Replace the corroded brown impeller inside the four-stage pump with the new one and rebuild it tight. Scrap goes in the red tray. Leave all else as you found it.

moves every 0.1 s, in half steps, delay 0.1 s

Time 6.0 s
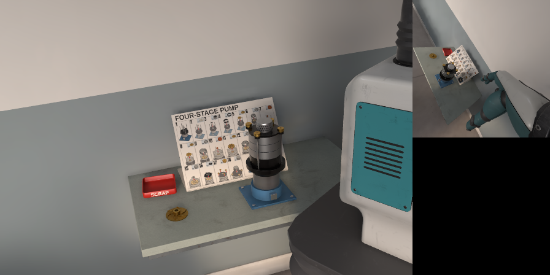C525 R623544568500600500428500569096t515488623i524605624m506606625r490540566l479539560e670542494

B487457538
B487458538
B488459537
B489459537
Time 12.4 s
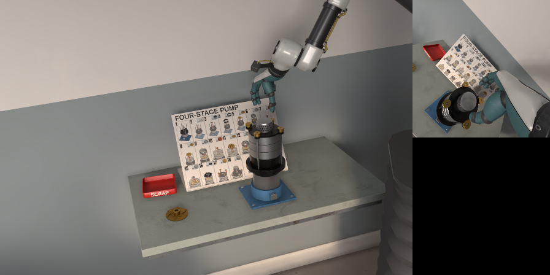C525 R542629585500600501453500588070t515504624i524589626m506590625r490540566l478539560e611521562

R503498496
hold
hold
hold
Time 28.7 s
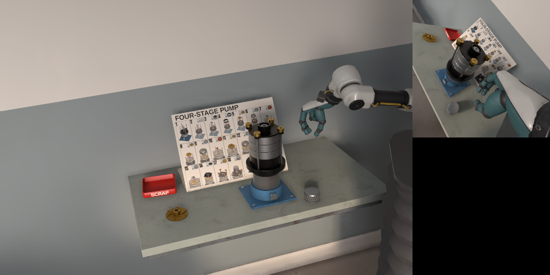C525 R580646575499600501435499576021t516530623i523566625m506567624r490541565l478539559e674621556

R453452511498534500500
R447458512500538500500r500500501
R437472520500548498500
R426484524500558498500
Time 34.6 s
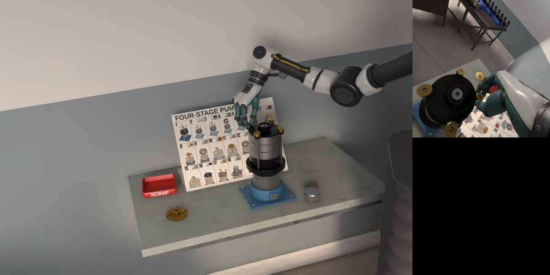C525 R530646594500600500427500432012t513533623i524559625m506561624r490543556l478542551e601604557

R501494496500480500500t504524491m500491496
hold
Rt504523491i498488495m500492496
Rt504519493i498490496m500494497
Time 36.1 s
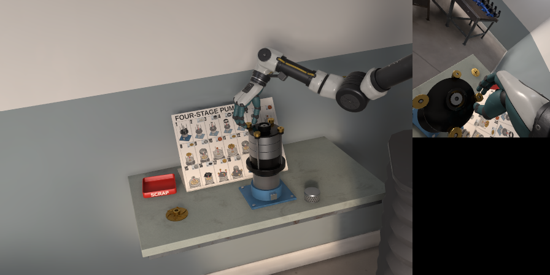C525 R530646594500600500406500467027t514525624i524568625m506568625r490541561l479540556e613615556

R499498496500608500500r500498503l500500502
R499496496500612502500
R501496496500612502500r500499503
R501496496500614500500r500500502l501500502
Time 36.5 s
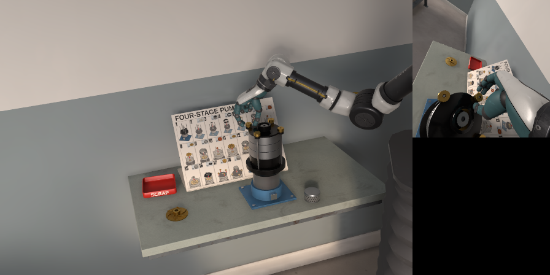C525 R530646593499600500408499539027t515525624i523568625m506568625r490539564l478539558e616626546

R500498498500614498500
R500498498500614498500r500501501
R501498496500614498500
R501496496500614498500
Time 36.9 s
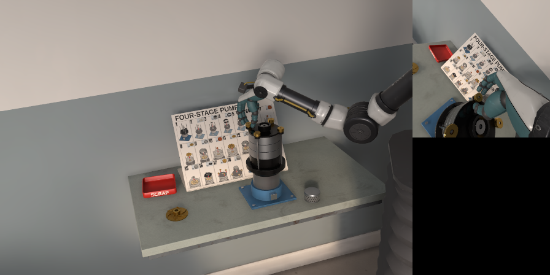C525 R530646594499600500461500592027t515525624i523568625m506568625r490540566l479539560e604627533

R501496496500614498500
R500496498500612498500
R501496496500602498500
R501496496500590498500
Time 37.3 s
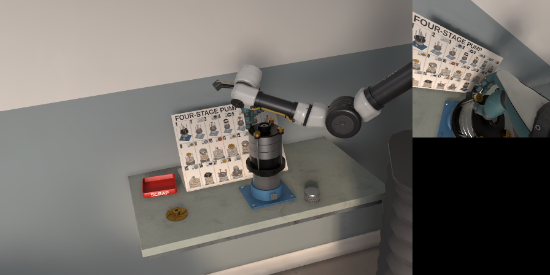C525 R529646594499600500533500594027t515525624i523568625m506568625r490540566l479539560e589615529

R503496496500578500500
R503494496500550500500
R503494496
hold
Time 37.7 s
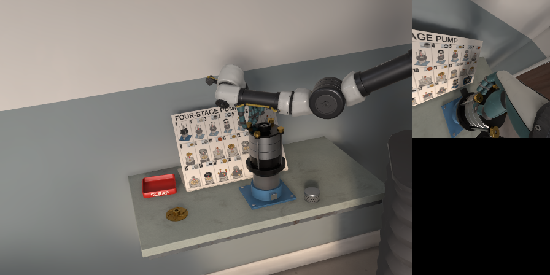C525 R530646593500600500565500576027t515525624i523568625m506568625r490540566l479539560e581604530

hold
R503496496500500500500t500504500i500492500m500495500
R503496496500502500500
Ri500496500m500495500
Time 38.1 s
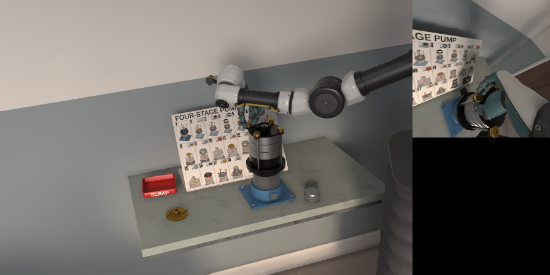C525 R530646593500600500565500576020t515528624i523563625m506564625r490540566l479539560e581604530

R500496498500498500500t500503500i500497500m500495500
R500496498500490500500t500503500i500501500
R502496498500480500500
R503496496500456500500t500504499i500498499m500498499
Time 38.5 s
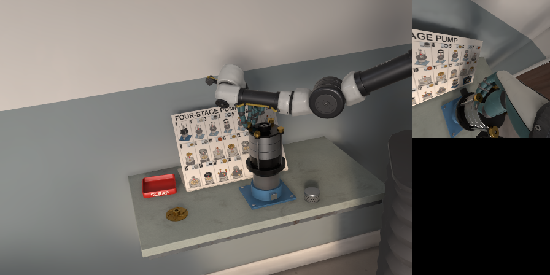C525 R530646593500600500561500580017t515530624i524562625m506561626r490540566l479539560e582606530

R503496496500432500500t501514496i499492498m500493497r500500498l500500498
R502498498500412500500t502524491i498487496m499488494r500500497
R502496498500400500500l501500497
R502496498502392500500t500518493i499492497m500491495r500500497
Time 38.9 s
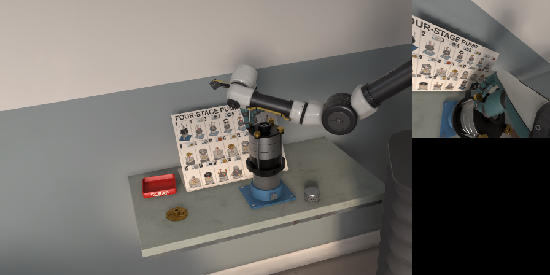C525 R530646593500600499511501599012t516532624i523560625m505559625r490540563l479539558e594620529

R502496498502388502500t500520493i498490497m500490496r500500497l501501498
R502496498500388502500t501523491i498489496m500489495l500500498
R500496498500388500500t501524491i498488496r500500497l500500498
R500496498500386500500l500500498
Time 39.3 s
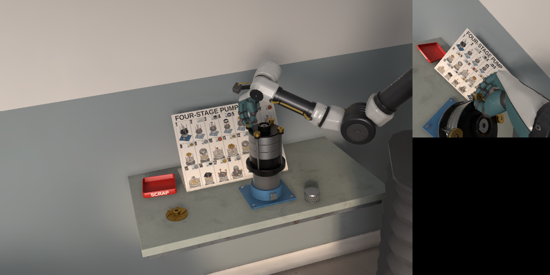C525 R530646593500600500440500580012t516533624i524560625m506559625r490540560l479540555e608628536

R501496496500386500500r500501497l500501498
R501496496500386500500
R501496496498386500500t501523491r500501498l500501498
R500496498498388500500t501522492i497489496
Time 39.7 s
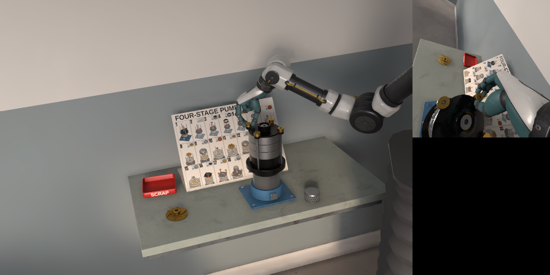C525 R530646593501600501401500516012t515533624i524560625m506560625r490541558l479541553e617623550

R502496498498392500500
R503496496498396502500t501520492i498490496m500490495r499501499l500501499
R503496496498410502500
R502496498500424500500
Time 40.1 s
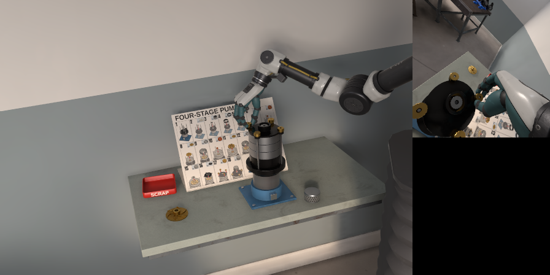C525 R530646594500600500414500450012t515533623i524559625m506560625r490542556l478542551e608611557

R503496496500436500500t502521492r500501499
R503496496500458500500t501516495i498493498m500493497
R503496496500480500500m500492497
Rr500501500
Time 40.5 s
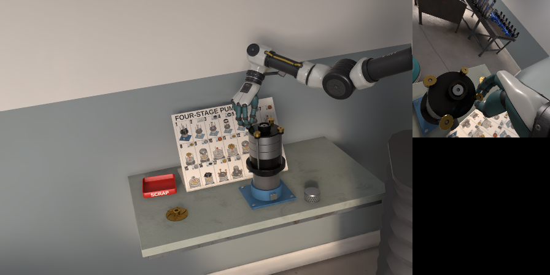C525 R530646594500600500433500426012t515532624i524560625m506560625r490543556l478542551e599600557

R503496496i498492497
hold
Rt501508498i499496499m500496499
Rt500501500i501500500m500499500r500499500
R503496496500502500500t500498500i500502500m500502500
R503496496500508500500t500496500i500504500m500504500
